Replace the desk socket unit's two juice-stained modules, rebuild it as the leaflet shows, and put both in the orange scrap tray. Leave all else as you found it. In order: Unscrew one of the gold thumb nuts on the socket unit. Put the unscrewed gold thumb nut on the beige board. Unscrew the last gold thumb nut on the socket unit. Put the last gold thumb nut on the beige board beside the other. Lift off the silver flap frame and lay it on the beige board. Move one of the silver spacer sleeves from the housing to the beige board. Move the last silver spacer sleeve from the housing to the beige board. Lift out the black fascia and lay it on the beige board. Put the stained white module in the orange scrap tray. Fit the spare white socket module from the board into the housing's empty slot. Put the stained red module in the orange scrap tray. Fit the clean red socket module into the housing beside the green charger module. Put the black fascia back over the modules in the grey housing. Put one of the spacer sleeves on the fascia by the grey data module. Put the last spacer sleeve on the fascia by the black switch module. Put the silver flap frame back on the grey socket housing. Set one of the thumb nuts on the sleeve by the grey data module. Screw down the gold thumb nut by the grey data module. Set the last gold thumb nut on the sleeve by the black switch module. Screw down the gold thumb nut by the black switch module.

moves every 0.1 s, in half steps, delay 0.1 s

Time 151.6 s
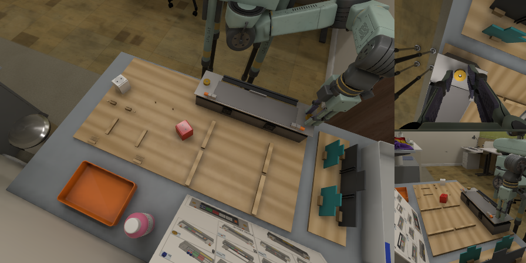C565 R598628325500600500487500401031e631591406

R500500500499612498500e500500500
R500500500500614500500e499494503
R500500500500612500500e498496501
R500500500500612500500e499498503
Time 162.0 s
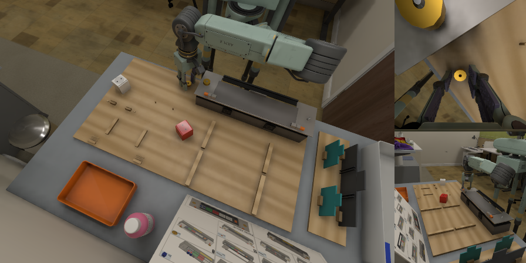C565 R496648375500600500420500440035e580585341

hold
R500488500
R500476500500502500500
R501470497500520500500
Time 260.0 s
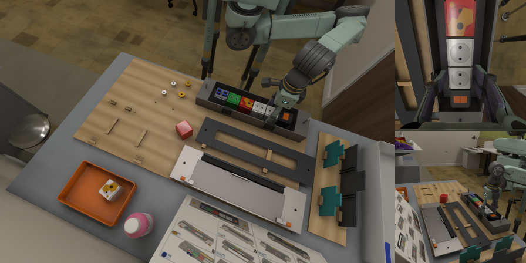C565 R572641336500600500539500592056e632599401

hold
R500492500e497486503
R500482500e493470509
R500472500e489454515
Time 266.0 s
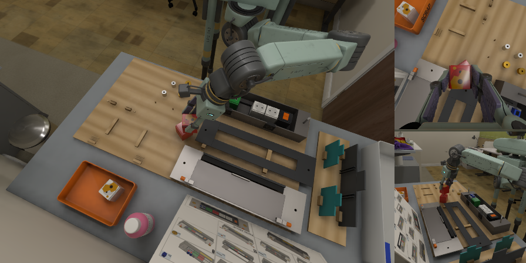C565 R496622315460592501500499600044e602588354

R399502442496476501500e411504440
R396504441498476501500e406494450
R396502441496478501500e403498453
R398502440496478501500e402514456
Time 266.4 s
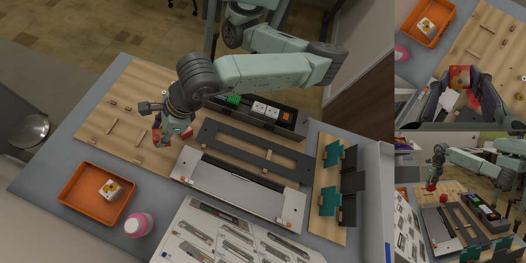C565 R475622303461592494484499599044e583588341

R401504441497478503500
R398504440499478503500
R401502441497478503500
R398502440497478503500
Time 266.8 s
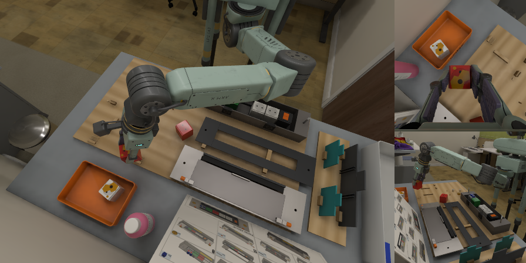C565 R454622291461591488470499595044e561589333

R398504440497478503500
R400506440495478504500
R403510443495478504500
R417520450497480503500
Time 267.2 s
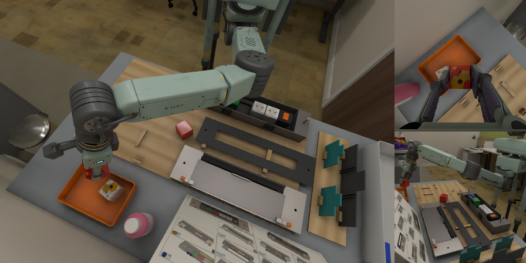C565 R433623279461590481455500590044e537589332

R436530462497484503500
R465530475497490503500
R484524487496494501500
hold
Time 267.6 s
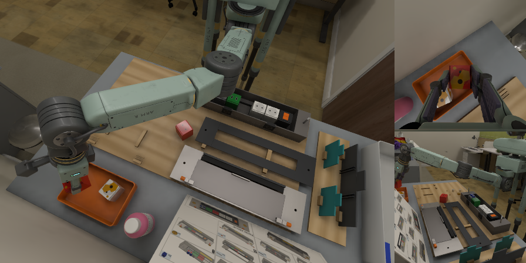C565 R421628272462589477447499585044e518593335

R501506497
hold
hold
R500502500
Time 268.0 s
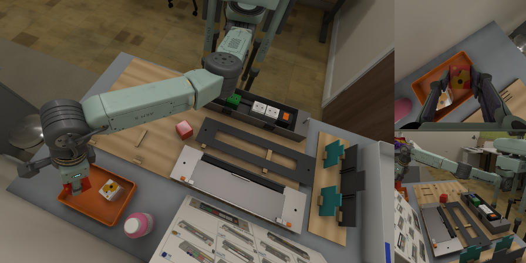C565 R421629272462589476446500584044e519594335

hold
hold
hold
R500508500
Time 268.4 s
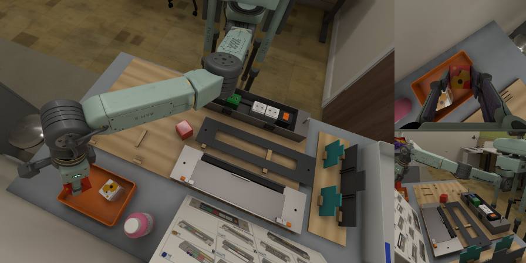C565 R421629272462589476446500584044e519594335

R500518500
R500532500500498500500
R500540500
R500546500
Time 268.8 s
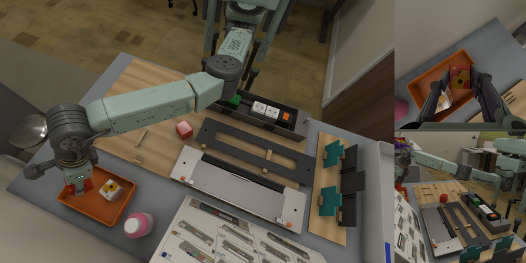C565 R421634272462589475446500584044e519595334

R498542501
R501534502
R500524500
R502514499
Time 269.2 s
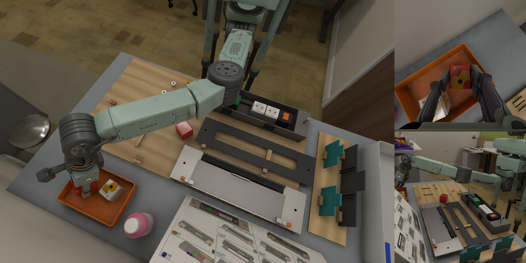C565 R421642272462589475446500584044e521599332

hold
hold
hold
R500500500500500500512
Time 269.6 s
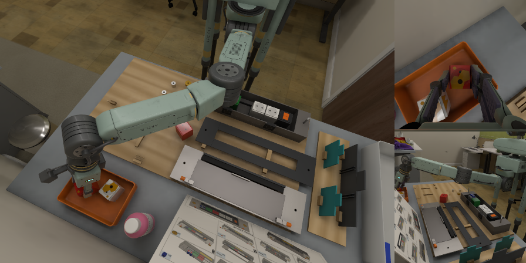C565 R421643272462589475446500584044e522600332

hold
hold
hold
hold
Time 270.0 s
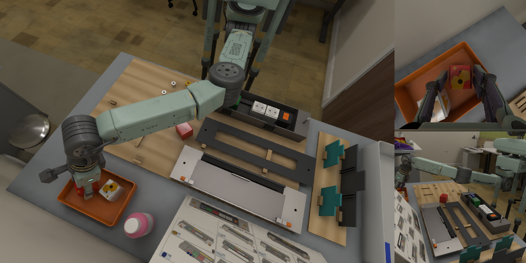C565 R421643272462589475446500584056e522600332

hold
hold
hold
R498488501
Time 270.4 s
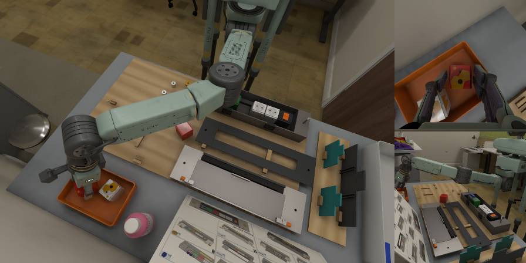C565 R421643272462589475446500584056e522600332

R498476501
R500466500
R504462500500502500504
R514462510498510494500
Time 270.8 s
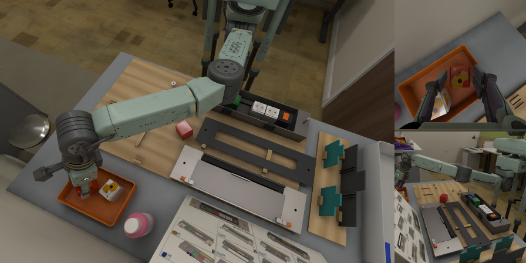C565 R421638272462589475446500584056e521598333

R529466521496520489500
R546474530494528485500
R557482536494532483500
R562488540495534482500
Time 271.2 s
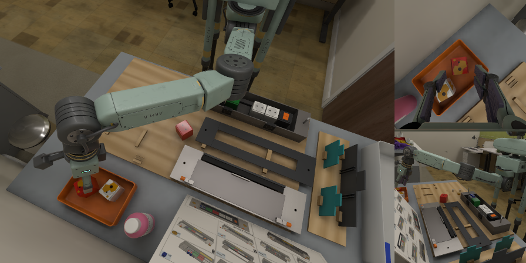C565 R428631277466591478460507591060e526593333

R563492542495534482500
R565492542497534482500
R565492542497536482500
R563492542498536484500
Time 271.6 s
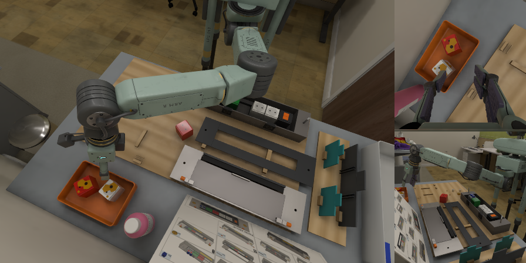C565 R441629285472594482484514598060e538589332

R564494544498536484500e551502498
R563494542500536483500e545514496
R562494540500536483500e544510498
R565494542501536485500
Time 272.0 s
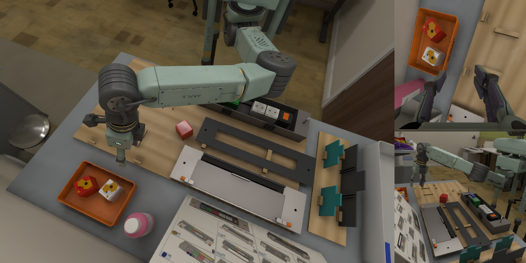C565 R455628294479597486512517598060e550589332

R566492543501536485500
R566494543503538484500
R561494543503538486500
R562494540503536486500
